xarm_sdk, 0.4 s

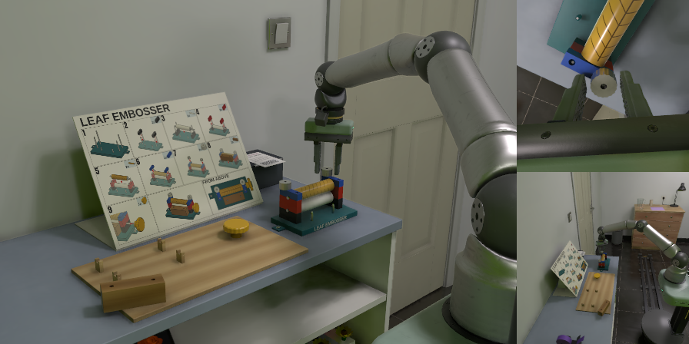R 652 -294 104, 0 1 -100, 82 57 0, 36. Base. Camera -312 778 576, 71 -63 -32, -66 -75 0
arm.set_servo_cartesian([652.4, -294.2, 104.5, 179.8, -0.3, 124.5])
arm.set_gripper_position(282)
base.move(0.0, 0.0, 0.0)

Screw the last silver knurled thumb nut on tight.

arm.set_servo_cartesian([652.8, -293.8, 104.3, 179.8, -0.3, 117.4])
arm.set_gripper_position(3)
